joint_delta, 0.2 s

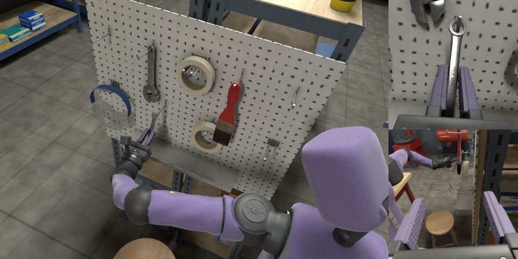R joints 74 38 -21 85 -44 86 -40, 349 -92 381, -16 98 -7, 99 16 4, 68. L joints 100 110 -137 70 -122 -66 36, 259 539 151, 97 2 23, 2 -100 1, 12. Torso joints 398. Camera -303 217 824, 68 21 -70, 39 -91 11

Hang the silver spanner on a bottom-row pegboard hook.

R501500501500501500501500 L566479418483553465453488 T499
